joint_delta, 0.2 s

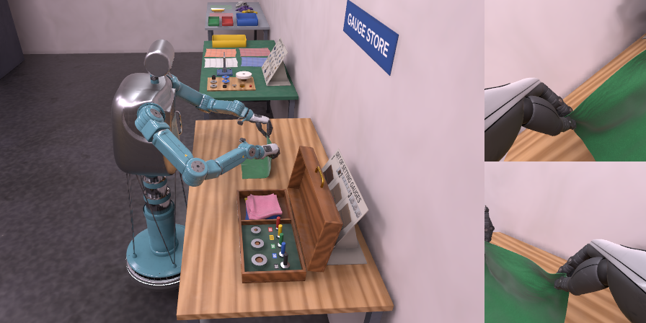R joints 57 42 -61 93 48 -27 49, 610 -118 117, 22 57 -79, 93 13 35, 0, tips 17 43 125, 23 53 126, 5 47 125. L joints 52 26 -53 100 8 -69 58, 611 107 110, 34 -9 -93, -94 0 -35, 0, tips 15 -41 125, 24 -50 125, 8 -49 125. Torso joints 329. Base. Camera 368 -1783 1143, 5 84 -53, 100 -5 0

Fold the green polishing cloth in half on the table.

R494510498514494507493500t501523490i498487494m500490494 L490505498518485496507501t502477490i497511495m497510494 B500500500
